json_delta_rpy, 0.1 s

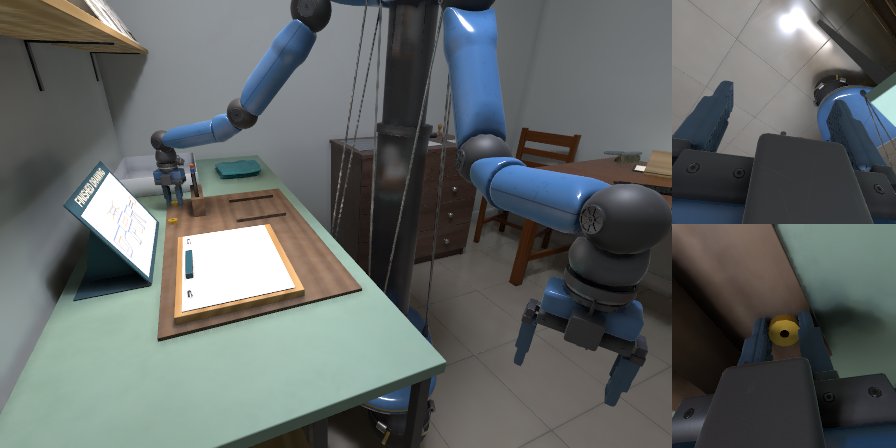R 328 -687 25, 0 0 -100, 69 -73 0, 29. L 467 553 115, 0 0 -100, 0 -100 0, 94. Base. Camera 922 507 481, -73 -54 -41, -60 80 1

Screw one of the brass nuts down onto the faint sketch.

{"right": {"position": {"x": 3.9, "y": 8.1, "z": 8.0}, "grip": 0.00}}
